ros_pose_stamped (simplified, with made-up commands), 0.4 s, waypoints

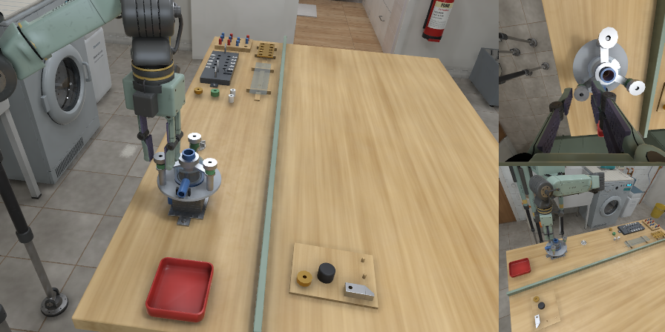R 582 -254 989, 0 0 -100, 92 -38 0, 32. Camera 617 -852 1413, 17 78 -60, 98 -16 6
pose: {position: {x: 0.5819, y: -0.2535, z: 0.9887}, orientation: {x: -0.831, y: -0.556, z: 0.002, w: 0.000}}
gripper: {position: 0.0322}

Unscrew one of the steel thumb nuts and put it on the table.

pose: {position: {x: 0.5825, y: -0.2530, z: 0.9883}, orientation: {x: -0.992, y: -0.124, z: -0.001, w: -0.002}}
